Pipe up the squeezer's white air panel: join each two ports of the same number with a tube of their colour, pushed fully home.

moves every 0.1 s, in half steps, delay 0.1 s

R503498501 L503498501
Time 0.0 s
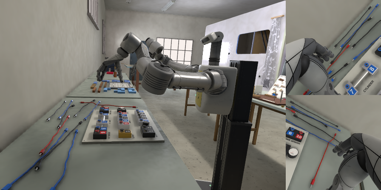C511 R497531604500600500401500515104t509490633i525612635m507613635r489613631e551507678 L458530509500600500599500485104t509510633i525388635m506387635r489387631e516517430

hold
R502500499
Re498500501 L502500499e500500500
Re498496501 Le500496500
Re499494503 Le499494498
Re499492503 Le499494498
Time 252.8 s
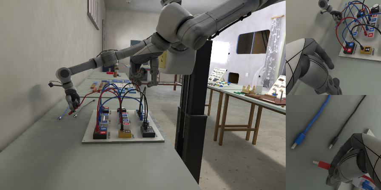C511 R400582527533575444515555582000t518543623i519559624m507549567r489546560e441503589 L502522413500600500581500441012t516470622i518429624m507453580r489457571e596439420

R549470579498532461500t503527485i505476483
R554468576500530460500t503527485
R558462570503526461500t503527485
R558454562506524463500t503527486
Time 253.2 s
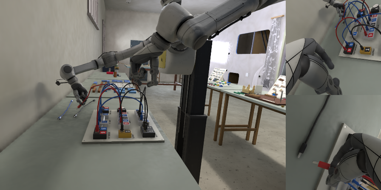C511 R408575542538566435546547575000t518543623i520559624m507549567r489546560e439506611 L502522413500600500581500441012t516470622i518429624m507453580r489457571e596440421

R557450556509522464500t504527486
R556448553509520464500t504527486e508498565
R554452549508520467500t504527485e506488564
R548460545506520468500t504527485e508488561
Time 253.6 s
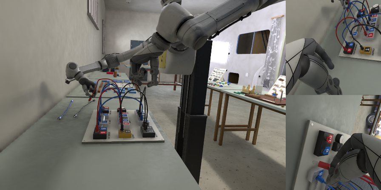C511 R420564554542560432568529567000t518543623i520559624m507549567r489546560e441508628 L502522413500600500581500441012t516470622i518429624m507453580r489457571e596440420

R542472539504522469500t504527485e515496557
R536484536502526472500t504527485e520510553
R531496531501528475500t504527486
R524506526500528478500t504527486
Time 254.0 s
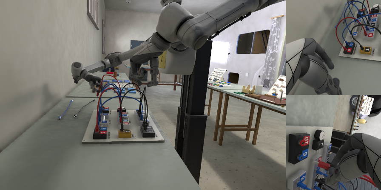C511 R429558562542554427583510555000t518543623i520559624m507549567r489546560e444507642 L502522413500600500581500441012t516470622i518429624m507453580r489457571e596440420

R520514521499528480500t504527485
R515522517497526486500t504527485
R513530516498522487500t504527485
R512538514498516492500t504527485
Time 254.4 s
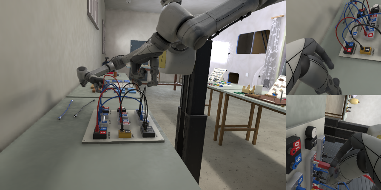C511 R433560566533549419593498536000t518543623i520559624m507549567r489546560e451513652 L502522413500600500581500441012t516470622i518429624m507453580r489457571e596440420

R510540511497512495500t504527485
R505536506499508498500t504527485
R504526503t504527486
R503512501t504527486
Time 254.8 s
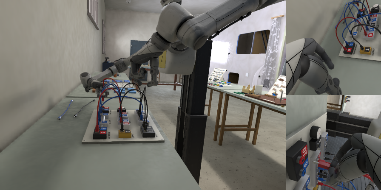C511 R434569568527546416596494527000t518543623i520559624m507549567r489546560e456518654 L502522413500600500581500441012t516470622i518429624m507453580r489457571e596440420

Rt504527485
R502500504t504527485
Rt504527485
Rt504527485
Rt504527485
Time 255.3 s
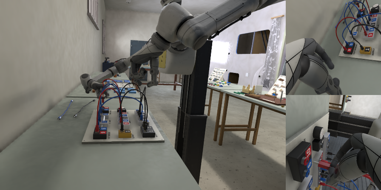C511 R434570568527547416596494527000t518543623i520559624m507549567r489546560e456519654 L502522413500600500581500441012t516470622i518429624m507453580r489457571e596440420

R500500500t504527486
Rt504527486
Rt504527485
Rt504527485
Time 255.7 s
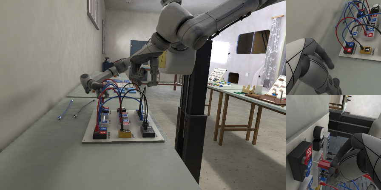C511 R434571567527547416596494527000t518543623i520559624m507549567r489546560e456519653 L502522413500600500581500441012t516470622i518429624m507453580r489457571e596440420

Rt504527485
Rt504527485
R500502504493500499500t504527485
R497510508485500496500t504527486
R499512507485500496500t504527486
R502508504t504527485
